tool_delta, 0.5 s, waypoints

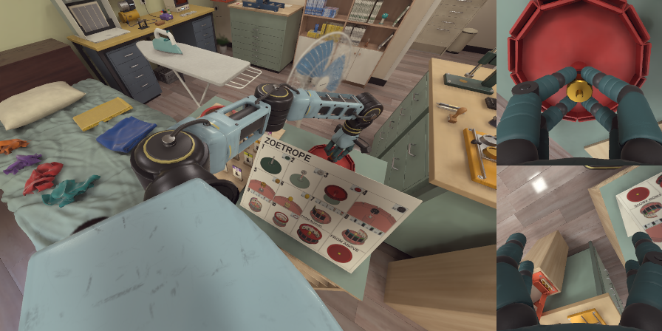R 422 267 -68, 0 100 0, -52 0 85, 112, tips 19 -66 131, 19 66 131, -19 66 131, -19 -66 131. L 347 520 427, 0 100 0, -90 0 -45, 4, tips 19 9 131, 19 -11 131, -19 -10 131, -19 10 131. Base. Head 59 54. Camera 622, 0 81 59, 100 0 0

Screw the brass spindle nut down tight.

R500500500 L499500500500500507513t499507500i500494500m500493500r500507500 B500500500 E499500
